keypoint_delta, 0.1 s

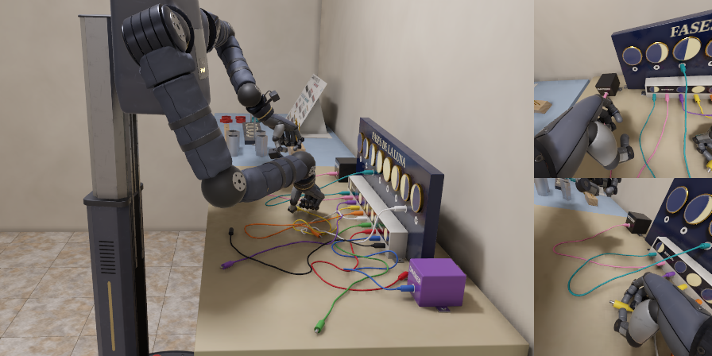R 99 551 1460, -27 94 21, 62 0 79, 0, tips 18 35 105, 19 57 107, 7 44 72, -10 40 64, -21 39 57. L 84 421 1634, 20 94 -28, -81 0 -59, 12, tips 17 -28 106, 17 -66 107, 6 -44 74, -10 -40 66, -21 -39 59. Base. Camera 558, 1 30 96, 100 -2 0

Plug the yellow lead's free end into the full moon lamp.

R492477503503500507500500498t504522485i505478484m500500497r500500497l500500499 L500500500496500497504500503t500500500i500500500m500500500r500500500l500500500 B500500500
